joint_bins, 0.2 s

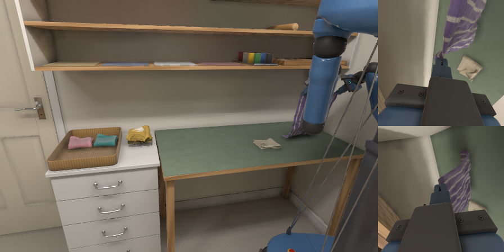R joints -5 4 143 6 -101 86, 501 -157 352, 70 16 -70, -68 -15 -72, 3. L joints -38 4 142 -36 -110 -63, 447 83 352, 69 16 -70, -69 -15 -71, 2. Torso joints 758. Base. Camera -848 753 620, 93 2 -36, 3 -100 2

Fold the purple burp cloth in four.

128 128 130 128 126 128 0 125 127 129 125 128 130 0 128 128 128 128
